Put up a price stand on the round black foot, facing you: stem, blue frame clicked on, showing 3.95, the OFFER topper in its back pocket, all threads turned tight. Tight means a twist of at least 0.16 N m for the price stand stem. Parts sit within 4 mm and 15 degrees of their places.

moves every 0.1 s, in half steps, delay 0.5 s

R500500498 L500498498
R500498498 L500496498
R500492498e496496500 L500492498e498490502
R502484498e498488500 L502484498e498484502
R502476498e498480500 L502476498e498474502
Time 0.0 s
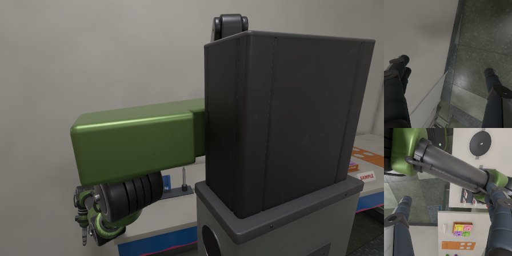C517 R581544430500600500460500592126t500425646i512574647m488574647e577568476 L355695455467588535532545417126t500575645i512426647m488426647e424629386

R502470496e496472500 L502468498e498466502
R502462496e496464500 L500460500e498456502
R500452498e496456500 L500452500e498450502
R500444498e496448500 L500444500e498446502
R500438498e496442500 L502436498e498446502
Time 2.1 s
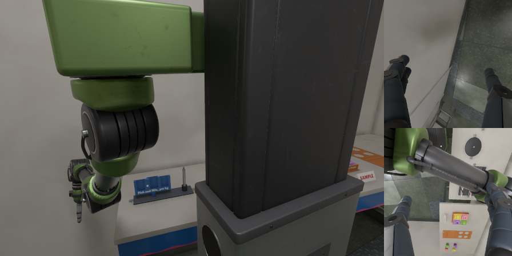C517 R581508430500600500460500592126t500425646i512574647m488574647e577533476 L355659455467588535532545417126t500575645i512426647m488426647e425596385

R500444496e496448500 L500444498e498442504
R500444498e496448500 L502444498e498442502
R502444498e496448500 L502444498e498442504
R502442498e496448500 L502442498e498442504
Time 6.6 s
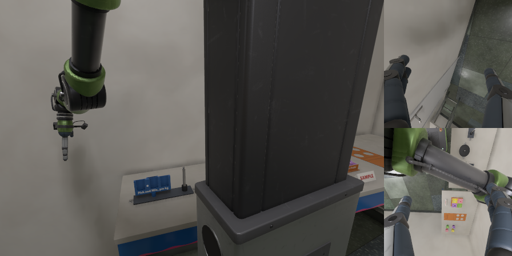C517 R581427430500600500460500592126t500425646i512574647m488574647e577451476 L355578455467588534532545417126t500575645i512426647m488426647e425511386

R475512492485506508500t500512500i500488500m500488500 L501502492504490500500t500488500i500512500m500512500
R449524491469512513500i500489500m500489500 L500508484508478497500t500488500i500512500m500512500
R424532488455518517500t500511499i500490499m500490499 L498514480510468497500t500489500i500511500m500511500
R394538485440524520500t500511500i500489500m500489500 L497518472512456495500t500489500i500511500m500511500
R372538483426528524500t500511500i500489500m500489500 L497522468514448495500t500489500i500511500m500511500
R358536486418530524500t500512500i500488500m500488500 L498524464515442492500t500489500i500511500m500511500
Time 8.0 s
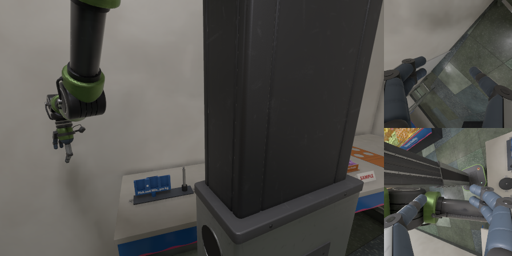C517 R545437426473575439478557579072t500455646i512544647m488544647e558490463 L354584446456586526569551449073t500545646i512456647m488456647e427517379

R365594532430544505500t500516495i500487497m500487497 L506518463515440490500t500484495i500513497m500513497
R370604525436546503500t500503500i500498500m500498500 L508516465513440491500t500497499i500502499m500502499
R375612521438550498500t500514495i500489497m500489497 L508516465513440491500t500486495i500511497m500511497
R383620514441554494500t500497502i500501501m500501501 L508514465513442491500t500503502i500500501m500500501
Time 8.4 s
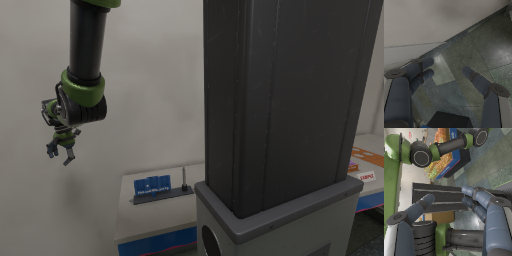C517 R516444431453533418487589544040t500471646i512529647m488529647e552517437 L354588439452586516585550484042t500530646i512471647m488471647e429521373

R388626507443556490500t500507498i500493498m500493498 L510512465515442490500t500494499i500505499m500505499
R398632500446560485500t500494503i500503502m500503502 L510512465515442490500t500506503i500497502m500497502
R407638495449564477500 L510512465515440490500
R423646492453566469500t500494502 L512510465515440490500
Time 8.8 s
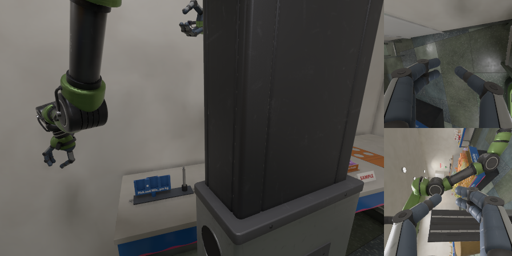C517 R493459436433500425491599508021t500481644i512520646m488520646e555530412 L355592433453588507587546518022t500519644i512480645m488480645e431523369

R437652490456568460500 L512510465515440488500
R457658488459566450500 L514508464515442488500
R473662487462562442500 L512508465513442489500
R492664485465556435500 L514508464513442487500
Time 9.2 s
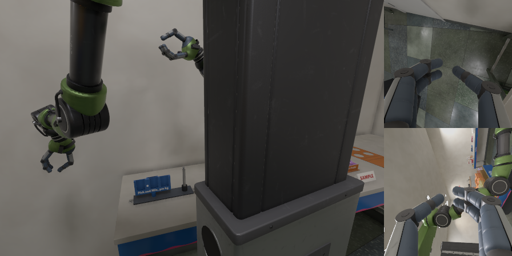C517 R473479438414484452494597477016t500483644i512517646m488517646e564536388 L356594427457590498578538550018t500518644i512482646m488482646e434526364

R506664483469550431500 L514508462513442487500
R518660480471544429500 L514508462515442486500
R528658477472538426500 L514508462513442487500
R535656468474532424500 L514508460513440487500
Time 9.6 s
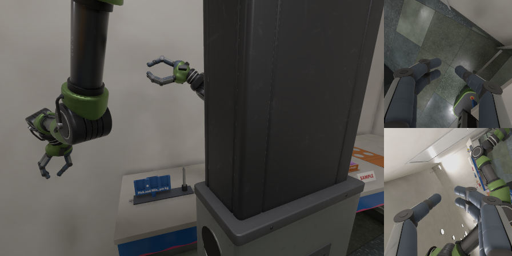C517 R462504437401498490503588453023t500479645i512519647m488519647e579535372 L358596421465593493558528577024t500521645i512480646m488480646e437528360

R540658460474524422500 L514510460513440487500
R543654453474520420500 L514508460515442486500
R547648449472518420500 L514508460515442486500
R550642441471516416500 L514508460515442486500
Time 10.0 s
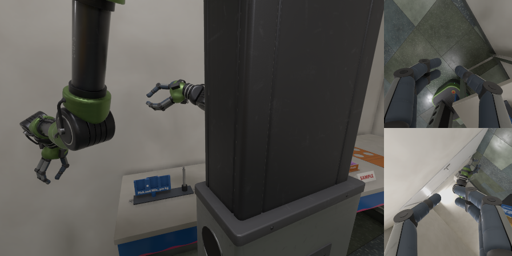C517 R462528436406531513516576437023t500479645i512519647m488519647e588533369 L360598416474596490535519592024t500521645i512480646m488480646e439530357

R553636432471512414500 L514508460515442486500
R551614430471508416500 L513506467513448489500
R547590433474506424500 L511506471511454491500
R539560446480504442500 L508502479509466493500
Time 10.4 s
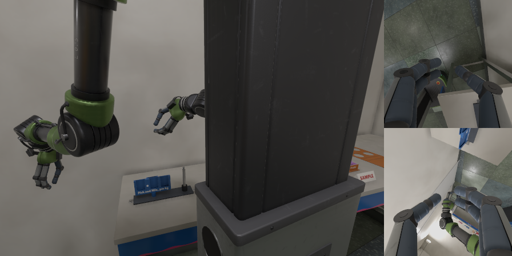C517 R469558430434573519535552422023t500479645i512519647m488519647e591533374 L363600409487599491499509600024t500521645i512480646m488480646e444532351

R528536459486502459500 L509502485508476495500
R518518476492500477500
hold
L504498498500498500500
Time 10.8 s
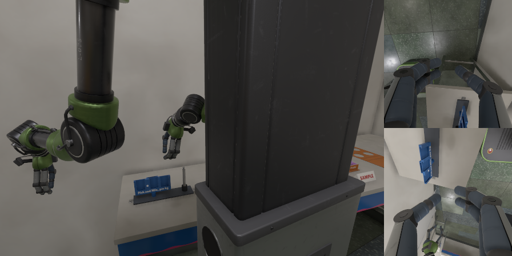C517 R478581419476597508546519413023t500479645i512519647m488519647e582535379 L365601403497600496468502595024t500521645i512480646m488480646e448534348

R504498500
L502498500
hold
hold
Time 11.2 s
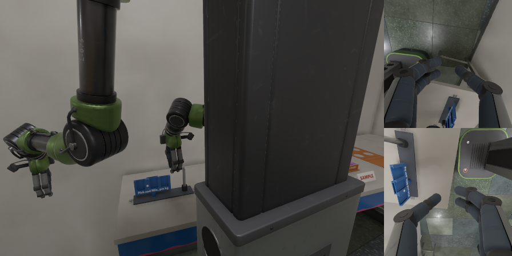C517 R483587413499600500548501412023t500479645i512519647m488519647e576536381 L366602401500600500455500589024t500521645i512480646m488480646e450534346

hold
R504498498 L504496498
hold
L504496498
R504500500
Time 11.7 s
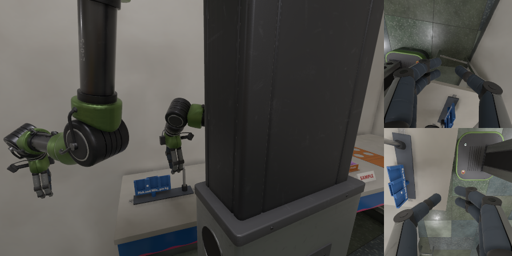C517 R483587413500600500548500412023t500479645i512519647m488519647e576536381 L366602401500600500455500589024t500521645i512480646m488480646e450534346

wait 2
B500498499
B500492498
B500483495
B500473492
B499464489
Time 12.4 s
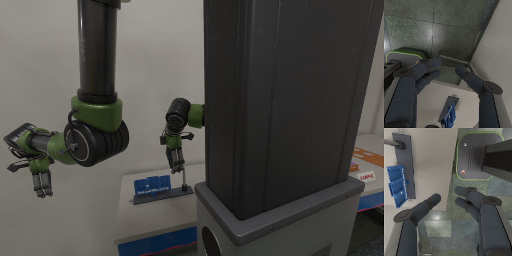C517 R483587413500600500548500412023t500479645i512519647m488519647e576536381 L366602401500600500455500589024t500521645i512480646m488480646e450534346

B499456487
B499449485
B499443483
B499439482
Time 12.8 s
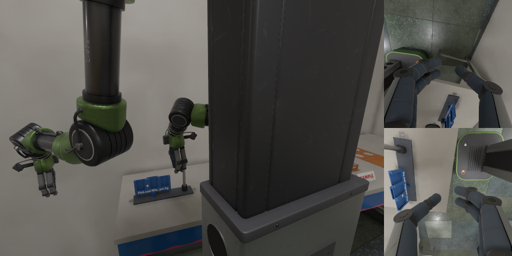C517 R487588415500600500547500412023t500479645i512519647m488519647e580536382 L370602404501600500456500590024t500521645i512480646m488480646e454534348

B499435481
B499432480
B498431479
B498431479
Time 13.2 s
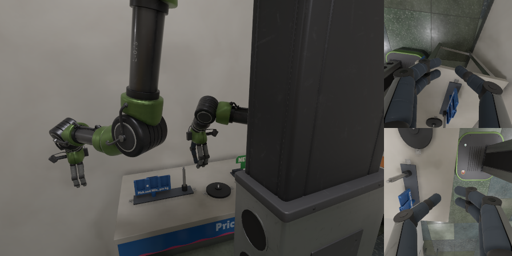C517 R514588425500600500543500410023t500479645i512519647m488519647e605535388 L396601420500600500460500592024t500521645i512480646m488480646e477534361

B498432479
B499434480
B499438481
B499442483
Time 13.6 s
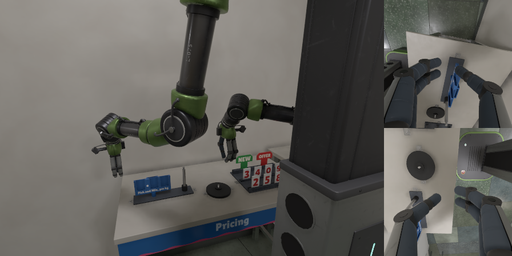C517 R545588437500600500537500407023t500479645i512519647m488519647e634536394 L428602439500600500466500594024t500521645i512480646m488480646e505534375

B499448485
B500455487
B500464489
B499472491
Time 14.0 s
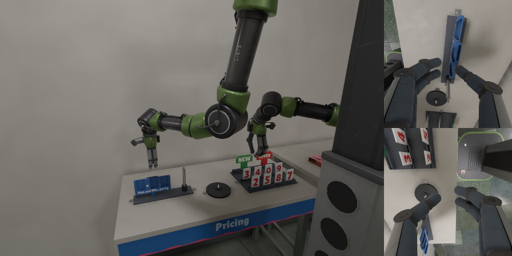C517 R578587446500600500531500405023t500479645i512519647m488519647e664536398 L461601455500600500471500596024t500521645i512480646m488480646e534534387

B499480494
B500489497
hold
hold
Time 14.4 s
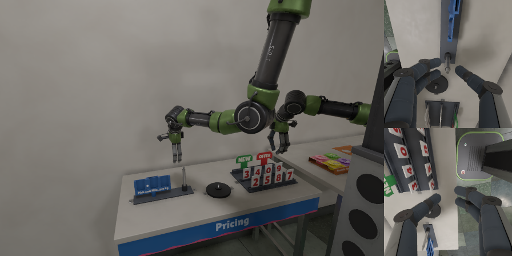C517 R599587451499600500528500404023t500479645i512519647m488519647e681536400 L482601465500600500475500597024t500521645i512480646m488480646e550534393

hold
hold
hold
hold
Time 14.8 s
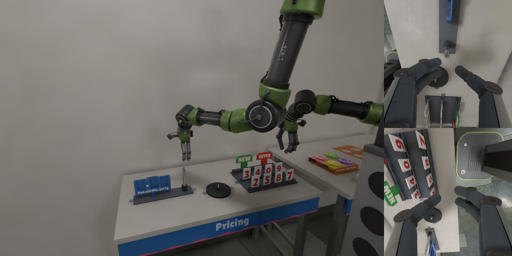C517 R608587453499600500526500404023t500479645i512519647m488519647e691536400 L491601468500600500477500597024t500521645i512480646m488480646e560534396

hold
hold
hold
hold
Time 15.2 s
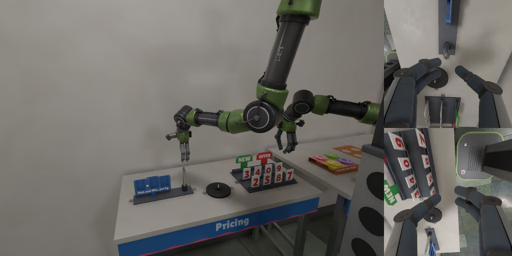C517 R606588453500600500526500404023t500479645i512519647m488519647e690536400 L489602468500600500477500597024t500521645i512480646m488480646e560534396

L498508498
L498520496
L493542495500498500500
L491564495
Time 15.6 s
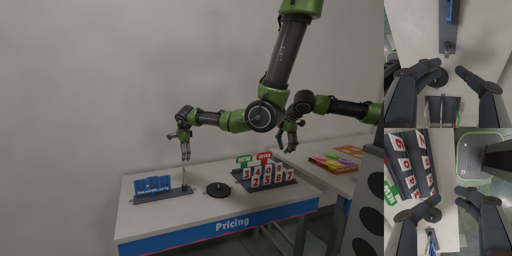C517 R607587453500600500526500404023t500479645i512519647m488519647e690536400 L490601468500600500477500597024t500521645i512480646m488480646e560534396

L492582497
L496590498
L500592498502498502500
L502586498
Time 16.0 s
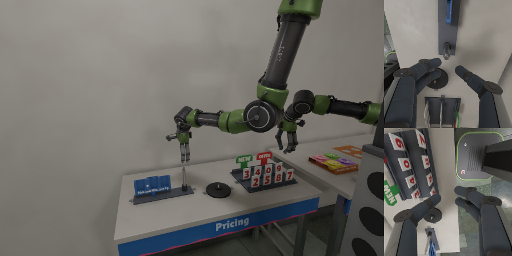C517 R607587453500600500526500404023t500479645i512519647m488519647e690536400 L489605468500600500476500597024t500521645i512480646m488480646e559534396

L502568496
L502548496
hold
L504510498500500500500
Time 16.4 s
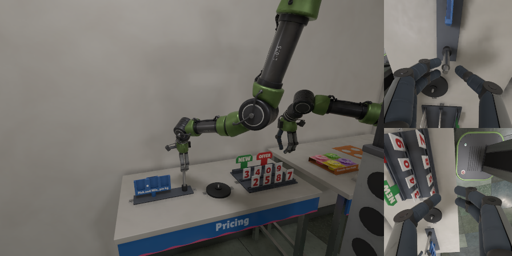C517 R607588453500600500526500404023t500479645i512519647m488519647e690536400 L488617468501600500476501597024t500521645i512480646m488480646e556533399

hold
hold
L502498500
hold
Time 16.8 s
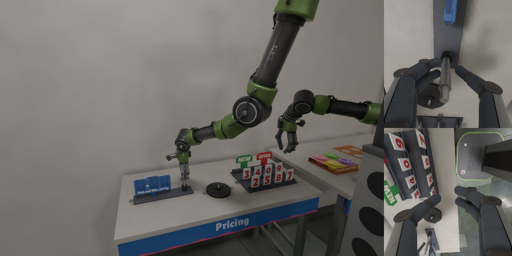C517 R607588453500600500526500404023t500479645i512519647m488519647e690536400 L488629467500600500475500597024t500521645i512480646m488480646e551531402

hold
L502498500t500495500i500505500m500505500
hold
L504498502i500505500m500505500
Lt500495500i500505500m500505500
Lt500495500i500505500m500505500
Lt500495500i500505500m500505500
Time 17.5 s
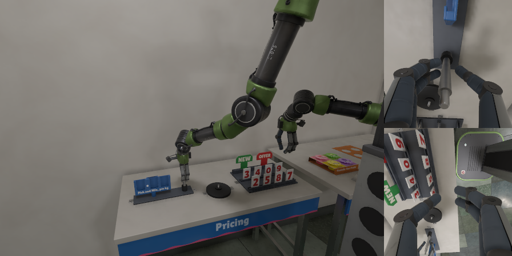C517 R607588453500600500526500404023t500479645i512519647m488519647e690536400 L488629467500600500475500597024t500521645i512480646m488480646e551531402

Lt500495500i500505500m500505500
L502498498t500498499i500502499m500502499
Lt500493496i500505497m500506497
L502496498t500489494i500509495m500509495
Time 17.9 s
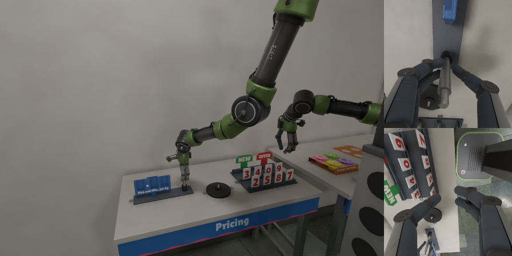C517 R607588453500600500526500404023t500479645i512519647m488519647e690536400 L488629468500600500475500597013t500516645i512485647m488485647e551531403

L500486500t500488494m500510496
L500472500t500489495
L502452498i500508497
L510438499
